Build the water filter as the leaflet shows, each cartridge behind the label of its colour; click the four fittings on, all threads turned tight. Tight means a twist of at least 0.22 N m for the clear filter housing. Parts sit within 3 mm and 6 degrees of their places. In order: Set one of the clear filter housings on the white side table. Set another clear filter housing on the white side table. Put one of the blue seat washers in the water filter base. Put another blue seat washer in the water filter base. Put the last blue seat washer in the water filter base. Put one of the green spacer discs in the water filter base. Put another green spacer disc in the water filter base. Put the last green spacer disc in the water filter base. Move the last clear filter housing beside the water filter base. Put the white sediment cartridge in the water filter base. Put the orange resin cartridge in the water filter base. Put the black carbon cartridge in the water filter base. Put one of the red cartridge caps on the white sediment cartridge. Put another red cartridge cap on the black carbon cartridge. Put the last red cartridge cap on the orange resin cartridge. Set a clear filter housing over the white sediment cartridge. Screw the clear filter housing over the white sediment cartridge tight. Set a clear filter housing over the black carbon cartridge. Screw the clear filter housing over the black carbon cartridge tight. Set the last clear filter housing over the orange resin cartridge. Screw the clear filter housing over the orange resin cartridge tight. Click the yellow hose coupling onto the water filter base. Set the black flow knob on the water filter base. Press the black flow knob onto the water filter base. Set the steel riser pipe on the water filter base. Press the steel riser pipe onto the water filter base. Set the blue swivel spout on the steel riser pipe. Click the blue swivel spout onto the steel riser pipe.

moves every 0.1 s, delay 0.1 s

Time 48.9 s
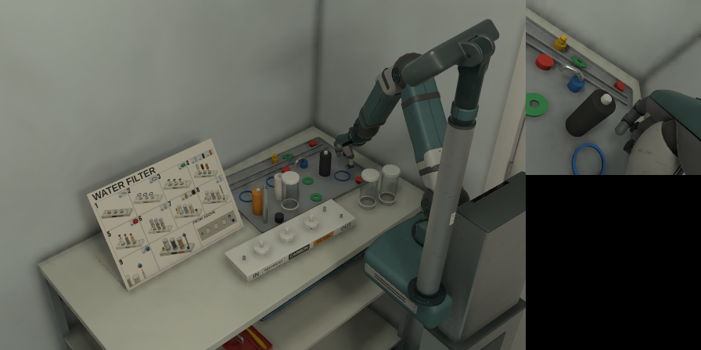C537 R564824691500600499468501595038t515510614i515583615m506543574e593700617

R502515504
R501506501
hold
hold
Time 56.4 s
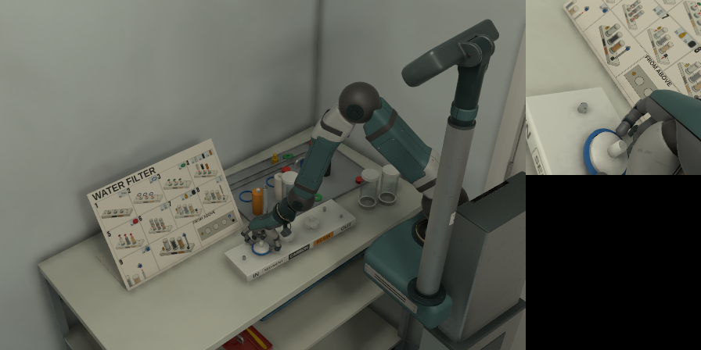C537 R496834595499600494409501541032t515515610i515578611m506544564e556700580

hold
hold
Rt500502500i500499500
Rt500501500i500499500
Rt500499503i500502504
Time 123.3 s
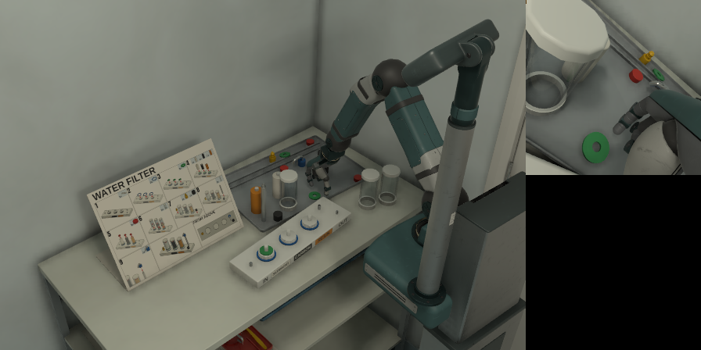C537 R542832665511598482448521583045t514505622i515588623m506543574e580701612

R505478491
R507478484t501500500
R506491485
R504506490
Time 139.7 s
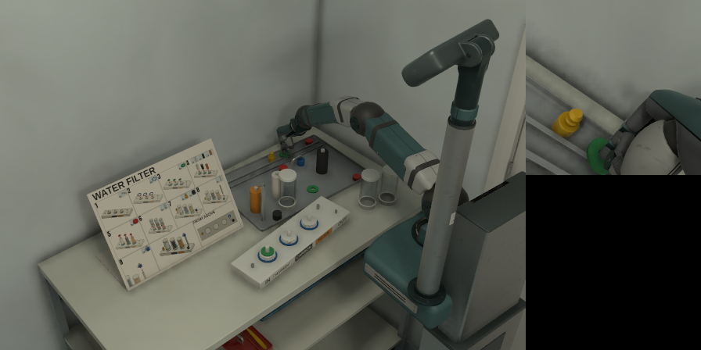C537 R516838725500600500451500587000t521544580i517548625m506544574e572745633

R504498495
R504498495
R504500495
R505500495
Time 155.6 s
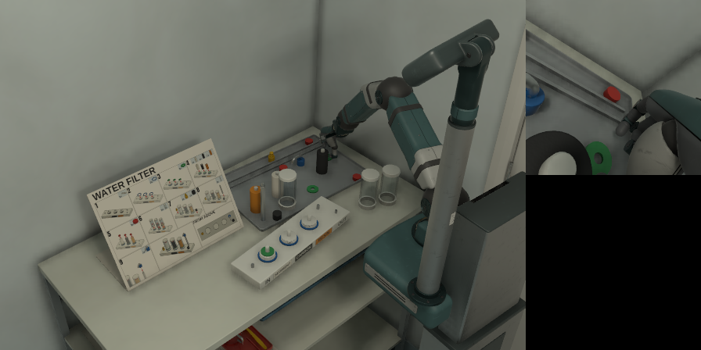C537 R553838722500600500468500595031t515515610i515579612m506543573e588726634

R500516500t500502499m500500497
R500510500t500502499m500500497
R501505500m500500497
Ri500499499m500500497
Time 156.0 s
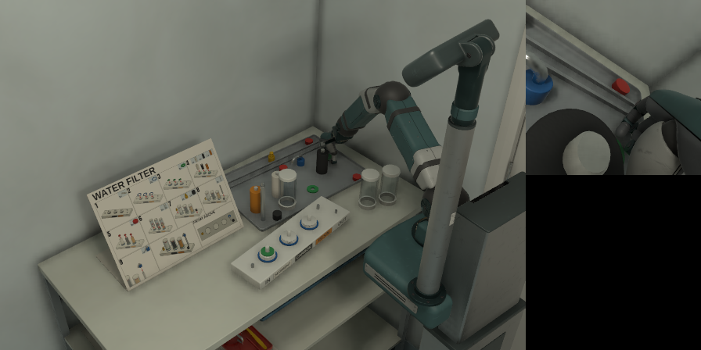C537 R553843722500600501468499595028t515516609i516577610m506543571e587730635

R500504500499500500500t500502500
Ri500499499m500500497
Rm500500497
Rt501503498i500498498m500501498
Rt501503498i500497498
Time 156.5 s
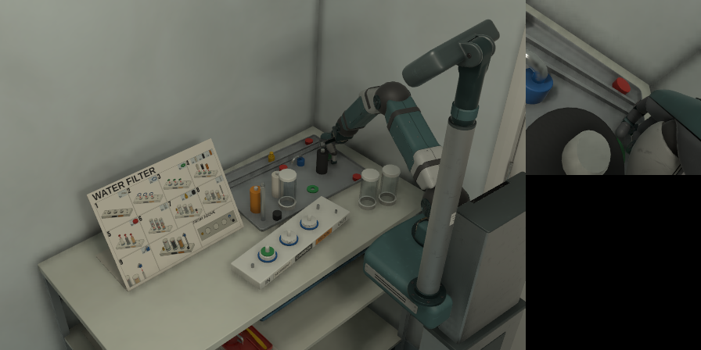C537 R554843722500600500468500595027t515517608i516575609m506544567e587730635

Rm500501499
Rt501503499i500497500
hold
Ri500498500
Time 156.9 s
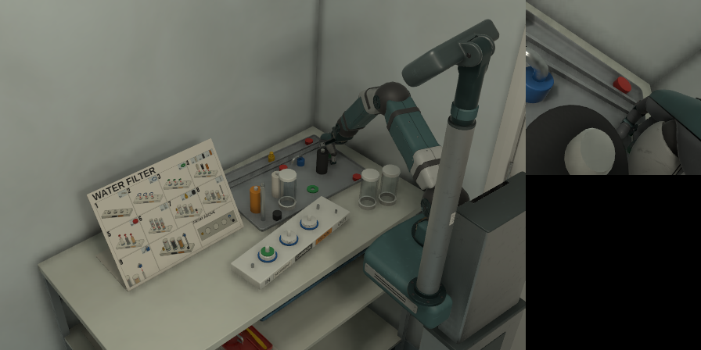C537 R554844722500600500468500595022t516521606i517572607m506545565e587731636

Rt500502500i500498500
Rt500503500i500497500
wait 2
Rt501503499i501496499
hold
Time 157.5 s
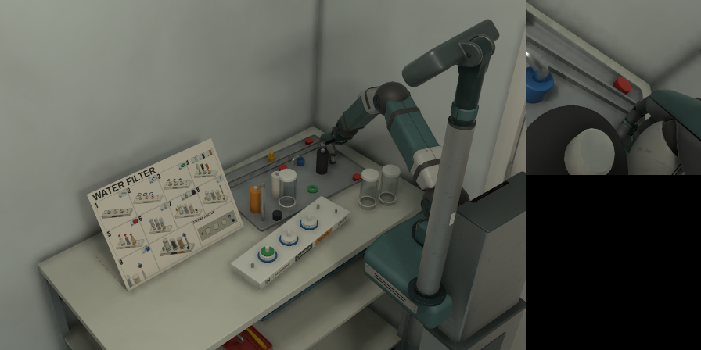C537 R553844722500600500468500595020t516523606i517571607m506545565e587731636

hold
R500498500
R500495500
R500493500
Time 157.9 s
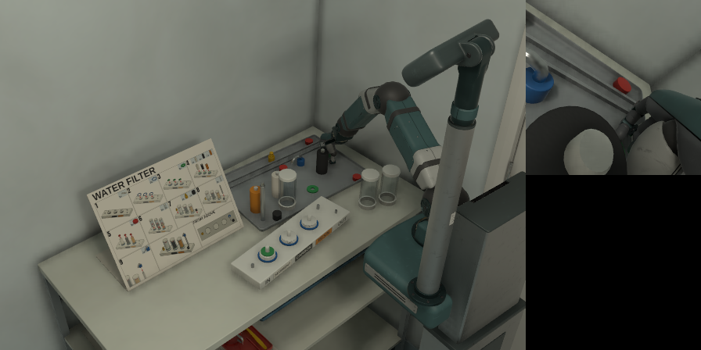C537 R553843722500600500468500595020t517523606i517570607m506545565e587730635

R501490500
R501483500
R500474500
R499462498
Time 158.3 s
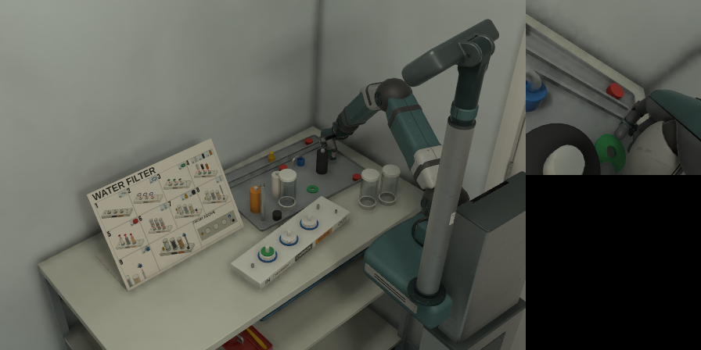C537 R554838722500600500468500595020t517523606i517570607m506545565e588727634

R499454493
R498454482500498500500
R495462470500497500500
R493475458499496500500
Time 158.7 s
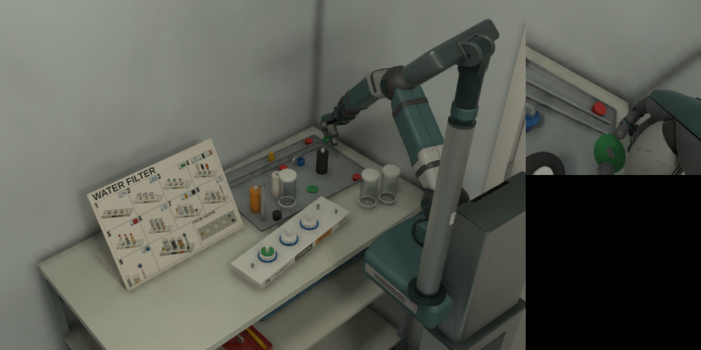C537 R553819717500600501467499594020t517523606i517570607m506545565e589714627

R492488451499496500500
R492496448499495500500
R491500447499495500500
R491501446499494500500
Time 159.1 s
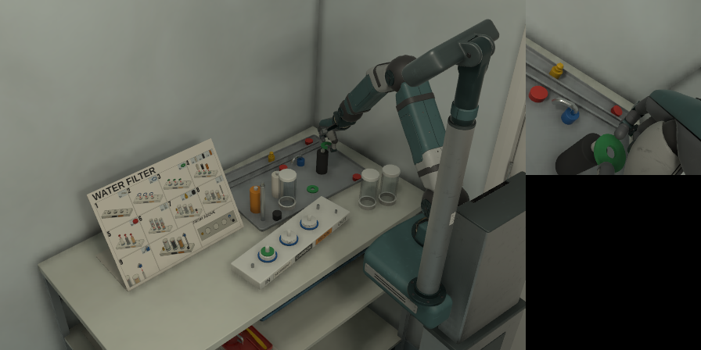C537 R550814697500600500461500592020t517523606i517570607m506545565e589700616

R490501446500494500500
R490501447500493500500
R489501447499493500500
R488501447499492500500
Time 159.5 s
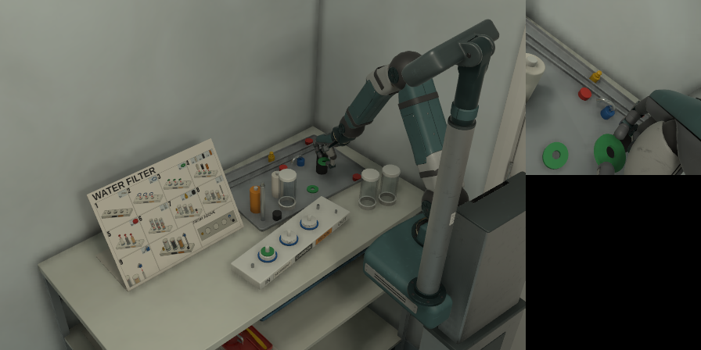C537 R546815674500600501452499588020t517523606i517570607m506545565e589692605

R487501447499491500500
R486501447499491500500
R484501448499490500500
R482501448499489500500
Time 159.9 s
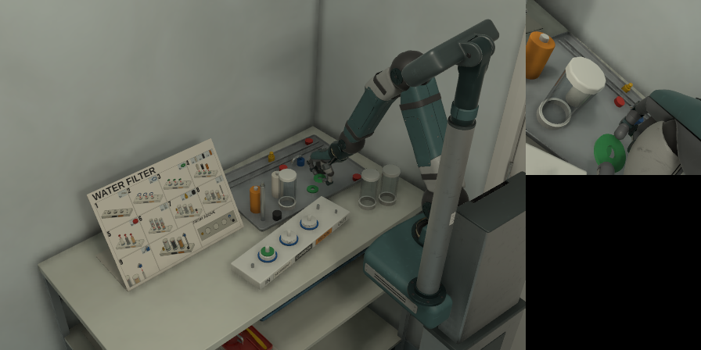C537 R541815652500600500441499581020t517523606i517570607m506545565e588687596

R479501449499488500500
R476501450499487500500
R474501451499486500500
R471501452499486500500
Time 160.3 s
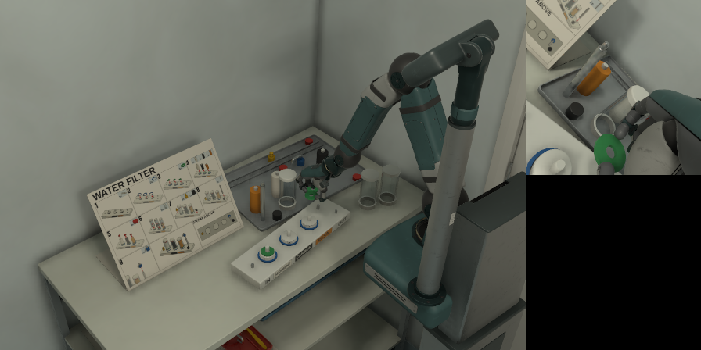C537 R533815631500600500428500569020t517523606i517570607m506545565e586684587

R468503454499486500500
R468509457499486501500
R471517460500488501500
R479522472499492501500
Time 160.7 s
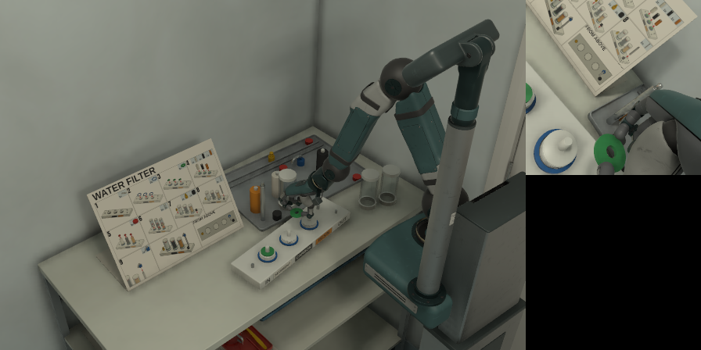C537 R521818613500600500415500553020t517523606i517570607m506545565e580685582

R488523485499496500500
R495516493500498500500
hold
hold
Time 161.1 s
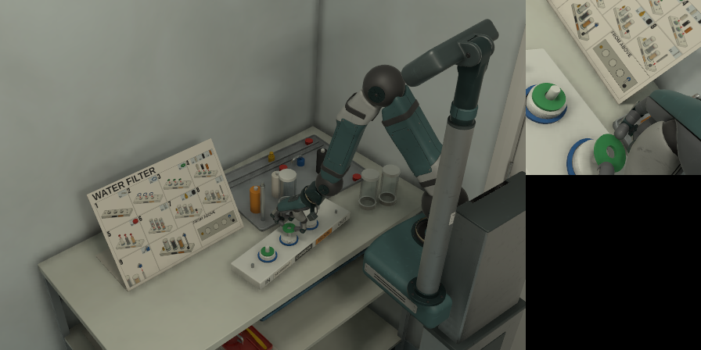C537 R517826608500600500412500548020t517523606i517570607m506545565e570690583

Rt499504499
hold
R500503501498503502500
R500506501497506503500
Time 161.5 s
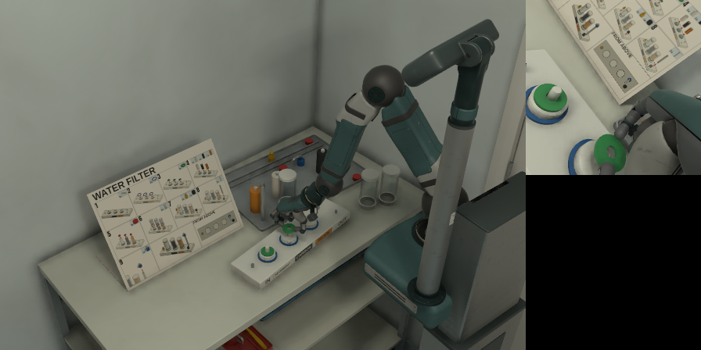C537 R517826607500600500412500548019t516523606i517571607m506545565e570690583

R500509501497505502500
R500510501499502501500
R500511500
R500510500
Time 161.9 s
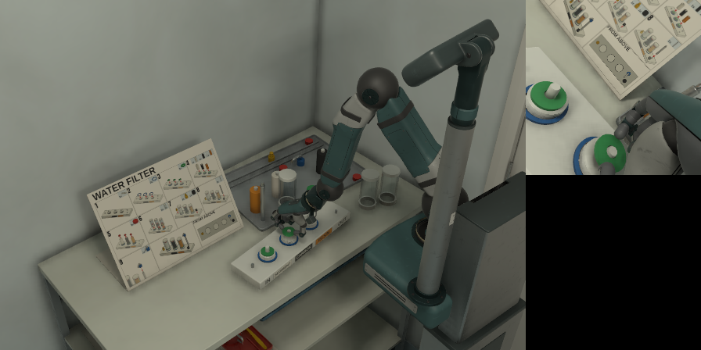C537 R517830608497600497415499553019t516523606i517571607m506545565e567693585

R500507500
hold
hold
hold
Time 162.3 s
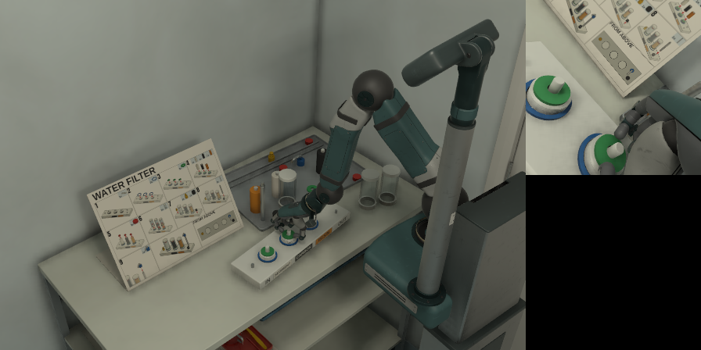C537 R516832608497600497415499553019t516523606i517571607m506545565e565695586

Rt500502500i500498500
Rt499500500i500499500
Rt500498500i500502500
Rt499495500i499505499
Rt499493501i499507500m500499502
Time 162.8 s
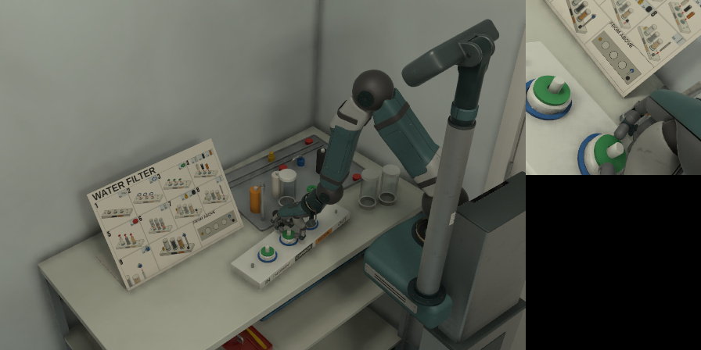C537 R516832608497600497415499553020t516523606i517571607m506545565e565695586

Rt500494500i499506500m500499505
Rt500497500m500500506
Rm500500506
Rm500500505
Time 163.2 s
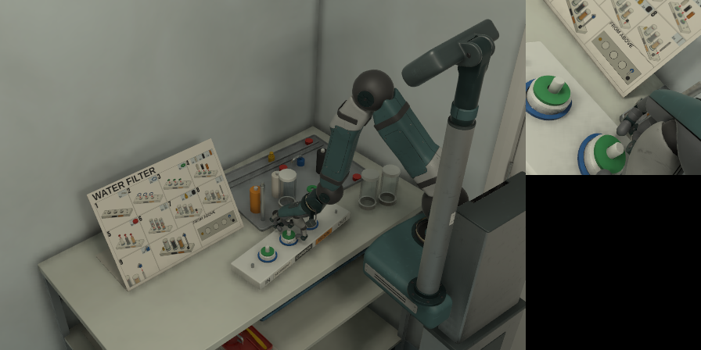C537 R516832608497600497415499553029t516516607i516578607m506544569e565695586

hold
hold
R503490502500501500500
R508480507500502500500t500498502i499501502
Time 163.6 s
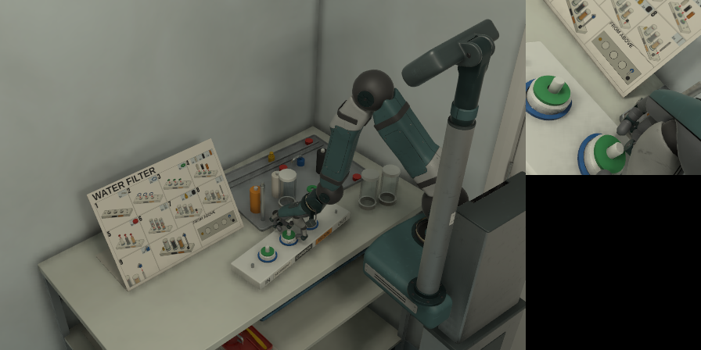C537 R516832608497600497415499553030t515516607i516578607m506544574e565695586

R520479516500506500500
R532484526500510500500t500499501
R538492532500512499500
R541498535501513499500
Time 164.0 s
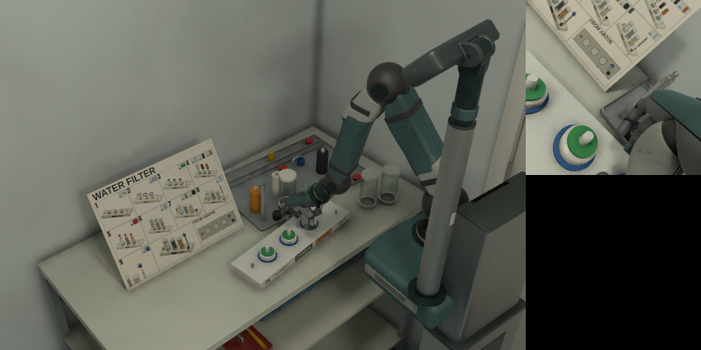C537 R524825614496600497420499560032t515514609i515579609m506544574e574689585

R540502537501514499500
R537502541501514499500
R532503546501513498500
R525503550501512498500
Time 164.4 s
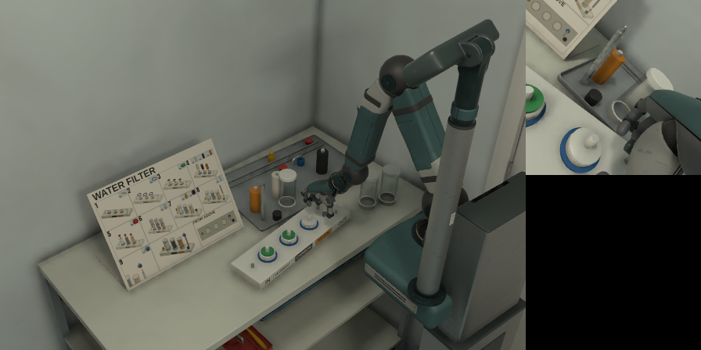C537 R540824628497600498434499575032t515515608i515579609m506544574e581688592

R514503553501510499500
R504502555501508499500
R495502555501505499500
R489503553501503499500
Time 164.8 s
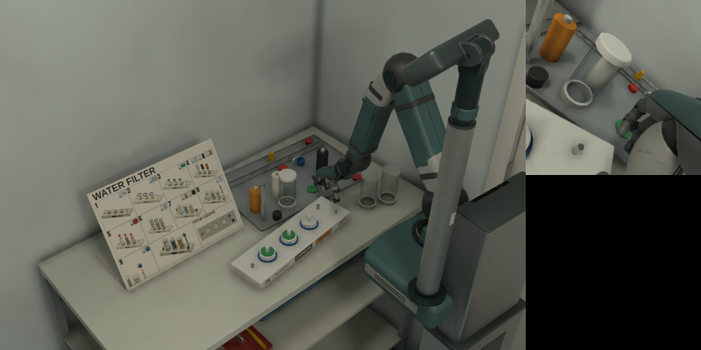C537 R546825649498600499445500584032t515515608i515579609m506544574e584691601

R486506551501502499500
R486509546
R489514534500501500500
R494517520500501500500
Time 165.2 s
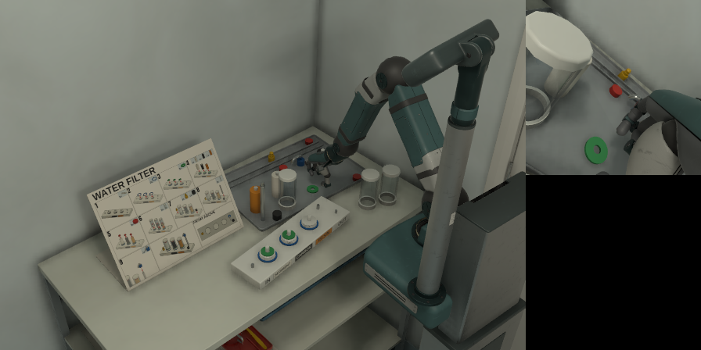C537 R540828671500600500448500585031t515515608i515579609m506544574e582699610

R498512509
hold
R500500500
R500500500
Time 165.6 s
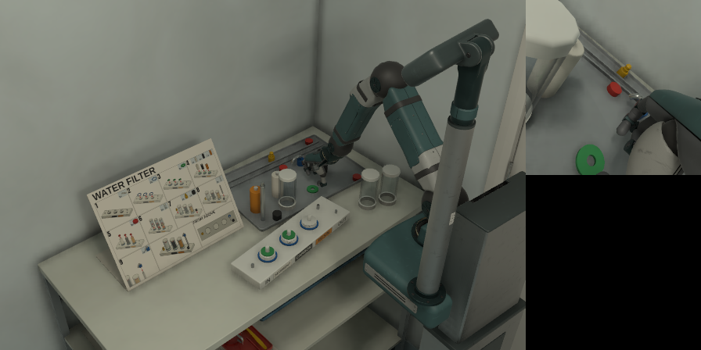C537 R539833676500600499449501586031t515515608i515579609m506544574e580704615

R500502500
R500508500
R499514500
R499517501
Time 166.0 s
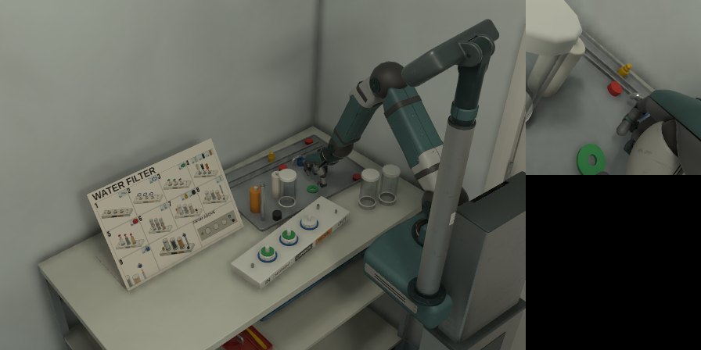C537 R539834676500600500449500586031t515515608i515579609m506544574e579705616

R500518500501500500500
R500517500
R500516500
R500509500500500500500
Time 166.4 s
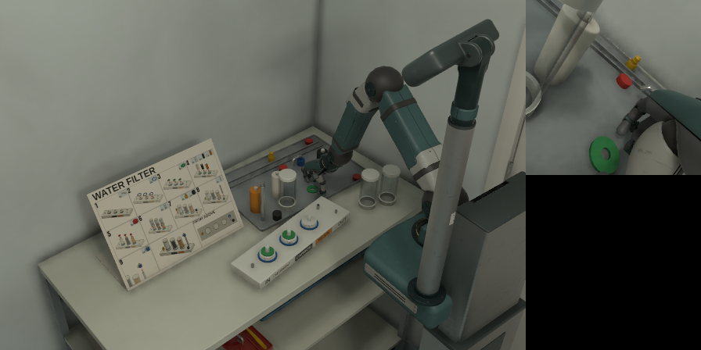C537 R538842676500600500449500586031t515515608i515579609m506544574e577710619

hold
hold
Rt501504499i501495499
hold
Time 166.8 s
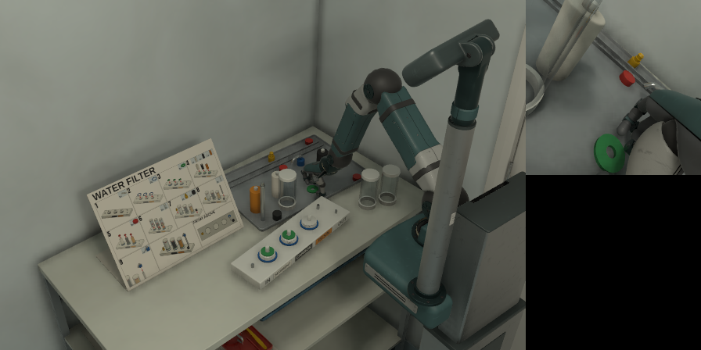C537 R538843676500600501449499586031t515515608i516579609m506544574e577712620

Rt501504499
Rt501505499i501495500
R500501500i501495500
Ri500495500
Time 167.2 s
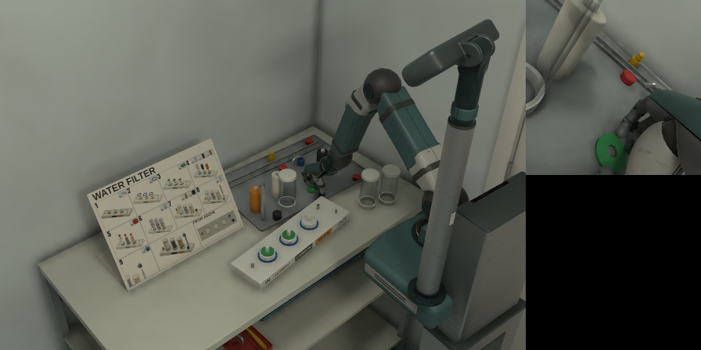C537 R538844676500600500449500586023t516520606i517573607m506544574e577712620

Rt500502500i500495500
Rt500497500i499500500
Rt499500500i500498500m500500499
Rt500502499i501498499m500500497
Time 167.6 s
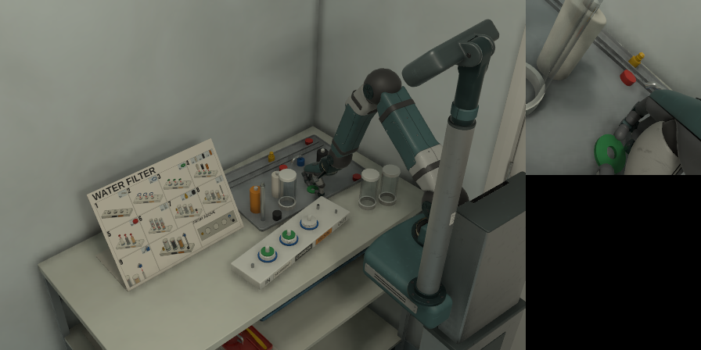C537 R538844676500600500449500586021t517521606i517570607m506544574e576712620

Rt500504499i501496499
Rm500500497
Ri500495499m500500497
Rm500500497
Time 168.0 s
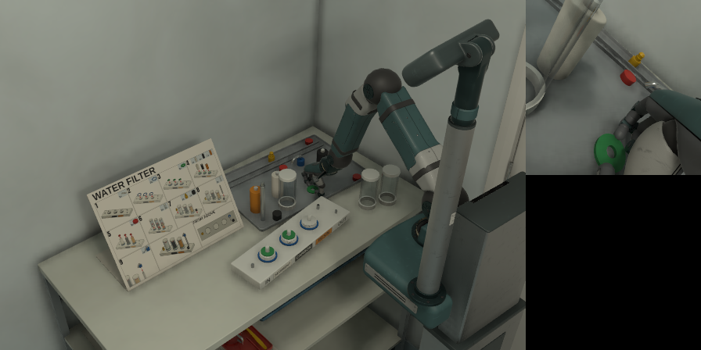C537 R538844676500600500449500586019t517522606i517570607m506544571e577712620

R500501500m500500497
hold
R500498500m500500497
R500495500
R500493500
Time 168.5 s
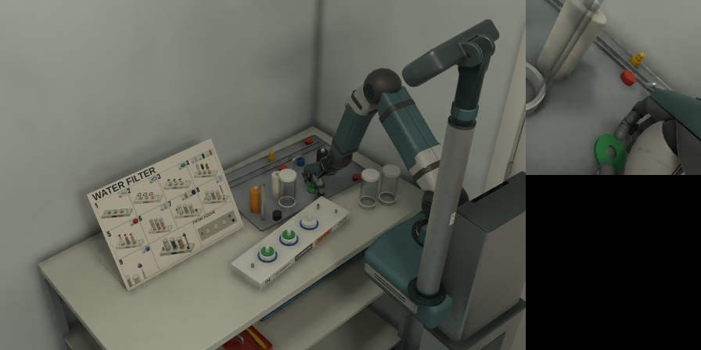C537 R538843676500600500449500586019t517522606i517570608m506544567e577712620

R501491500
R502486496
R503482490
R506479477500498500500
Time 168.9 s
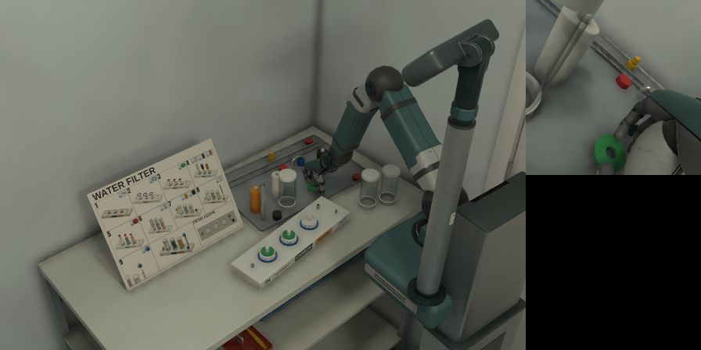C537 R539839675500600500449500586019t517522607i517570608m506544565e578709618

R509479465500497500500
R511483458500497500500
R511486454500497500500
R508488452499495500500
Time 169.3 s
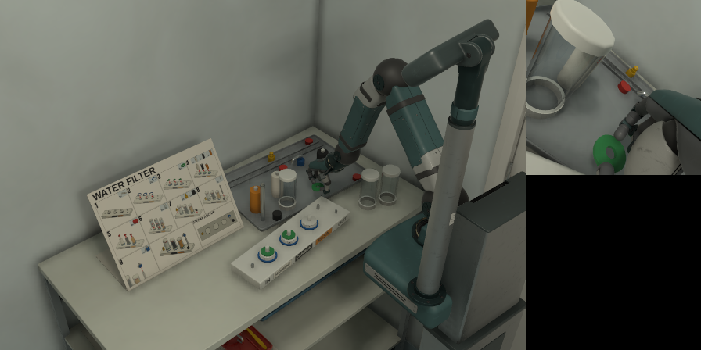C537 R542831663500600501446499584019t517522607i517570608m506544565e581699609

R503488452499494500500
R495489453499492500500
R487489454500490500500
R479491457500488500500
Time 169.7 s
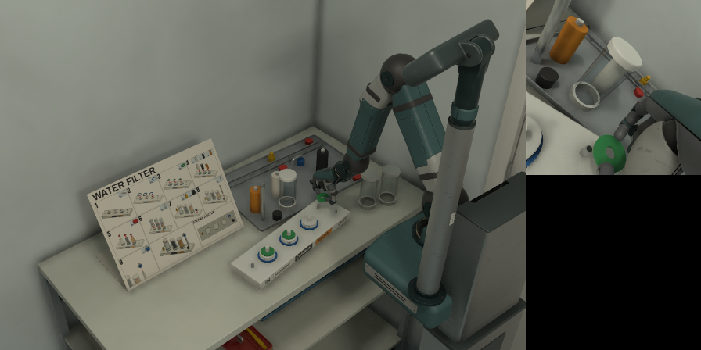C537 R544826643499600501439499579019t517522607i517570608m506544565e583691598

R474494462499488500500
R477502472499491500500
R483509482499494500500
R491508491
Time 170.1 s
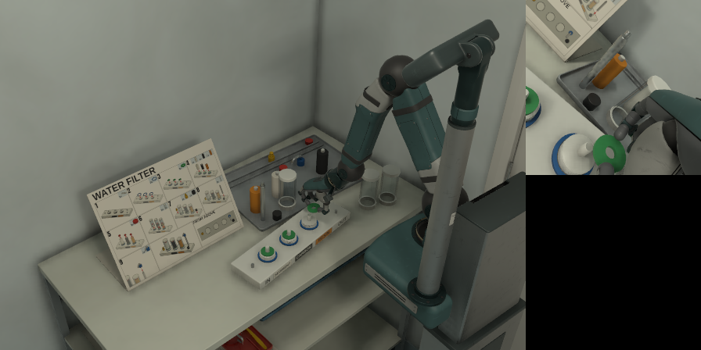C537 R535824627500600501427499568019t517522607i517570608m506544565e580688591

R496503496500499500500
hold
hold
R499500500500500500500
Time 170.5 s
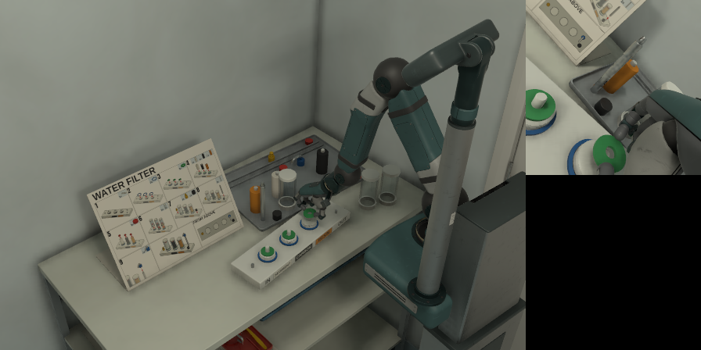C537 R533826625500600500425499566019t517522607i517570608m506544565e577689591

R500500500
R500501500499503502500
R500502501496508505500
R500503501495511506500
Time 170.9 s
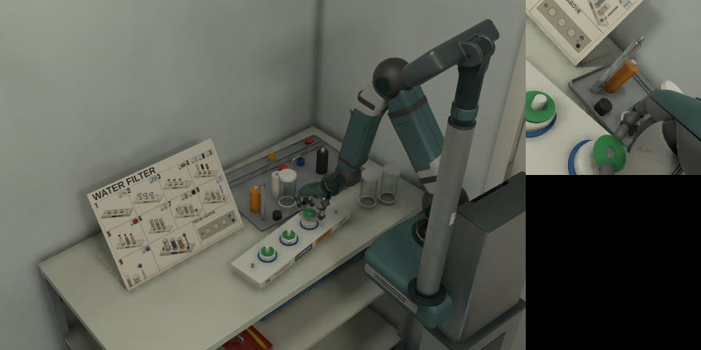C537 R533826625497600499427499569019t517522607i517570608m506544565e577690591

R501504501495511506500
R501506501497508505500
R500508501
R500510500
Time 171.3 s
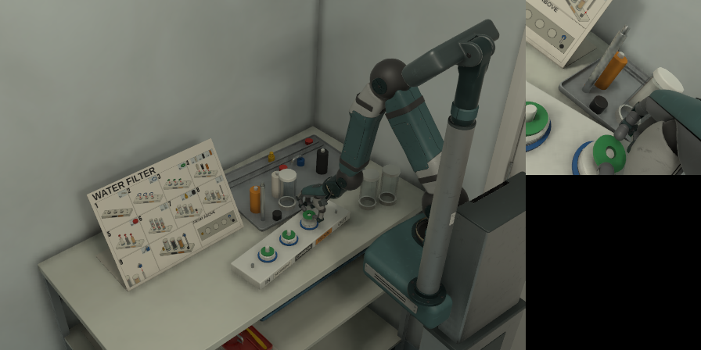C537 R532828625489599494437498578019t517522607i517570608m506544565e576691593

R500511500
R500509500
hold
hold
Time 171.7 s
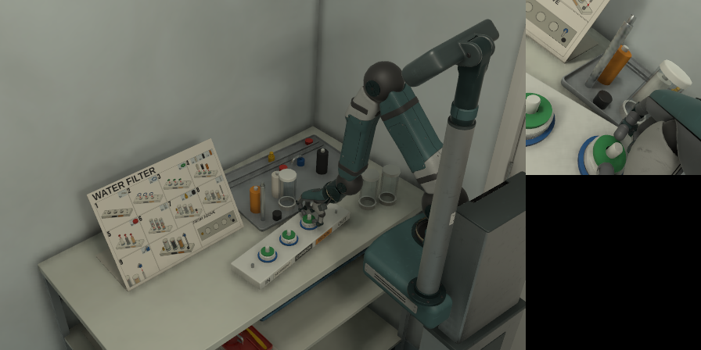C537 R532832625489599494437498578019t517522607i517570608m506544565e573695596

hold
Rt499501500i500497499
Rt500499500i500499500
Rt500498500i500502500
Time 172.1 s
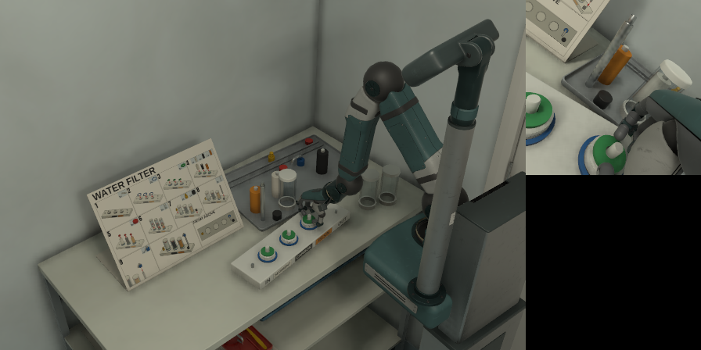C537 R532832625489599494437498578019t517522607i517570608m506544565e572695596

Rt500495500i500505500
Rt499494501i499509500m500500502
Rt499495500m500500505
Rm500500506
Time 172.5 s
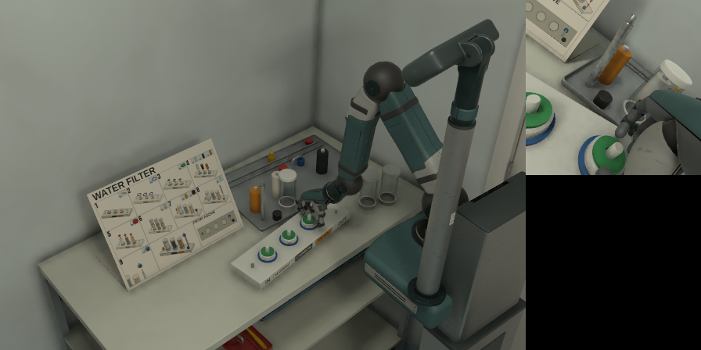C537 R532832625489599494437498578027t516517607i516576608m506544566e572695596

Rm500500506
Rm500500504
Rm500500503
hold
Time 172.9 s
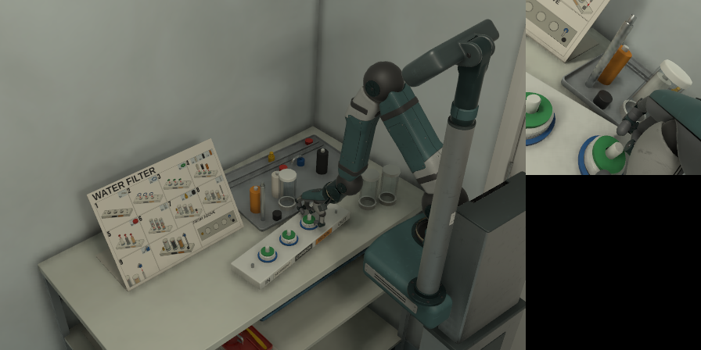C537 R532832625489599494437498578030t516516607i516578608m506544573e572695596

hold
R500490500
R500480500
R501476500
R501478500
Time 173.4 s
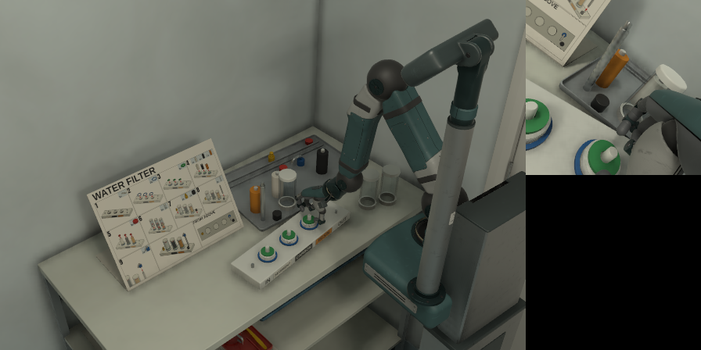C537 R532828625489599494437497578030t516516607i516578608m506544574e575692594

R500487500
hold
hold
hold
